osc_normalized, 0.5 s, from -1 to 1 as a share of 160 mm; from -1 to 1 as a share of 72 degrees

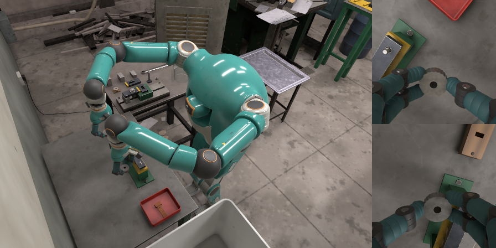R 535 -108 169, -1 -1 -100, -95 -31 1, 21, tips 0 -18 145, 12 20 146, -12 21 146. L 545 90 171, 1 0 -100, 83 56 1, 22, tips 0 21 144, 12 -18 146, -12 -18 146. Base. Camera 699 645 1033, -41 -53 -74, -83 56 5

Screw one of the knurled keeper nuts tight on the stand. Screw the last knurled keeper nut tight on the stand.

[-0.363, 0.129, -0.055, 0.007, -0.002, 0.000, 0.89, 0.000, 0.000, 0.000, 0.000, 0.000, 0.000, 0.000, 0.000, 0.000, -0.406, -0.113, -0.063, 0.000, 0.000, 0.000, 0.89, 0.000, 0.000, 0.000, 0.000, 0.000, 0.000, 0.000, 0.000, 0.000, 0.000, 0.000, 0.000]
